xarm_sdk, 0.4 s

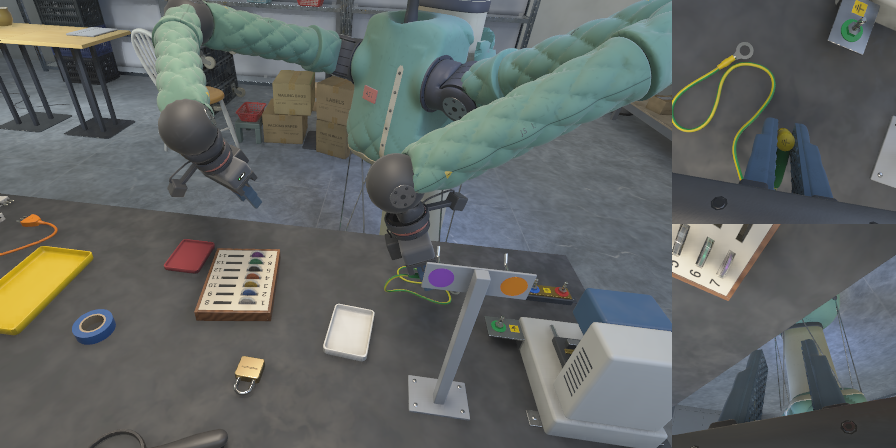R 724 162 138, -49 -7 -87, 15 -99 0, 31. L 589 524 90, -29 26 -92, 67 74 0, 13. Camera 1054 768 560, -56 -59 -58, -74 67 4
right.set_servo_cartesian([724.1, 162.3, 137.6, 180.0, 29.8, 8.5])
right.set_gripper_position(238)
left.set_servo_cartesian([588.8, 523.6, 89.8, 179.8, -22.7, 138.1])
left.set_gripper_position(97)

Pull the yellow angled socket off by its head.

right.set_servo_cartesian([725.0, 162.3, 137.7, 180.0, 29.8, 8.5])
left.set_servo_cartesian([623.4, 445.7, 69.8, 179.8, -22.2, 142.8])
left.set_gripper_position(0)
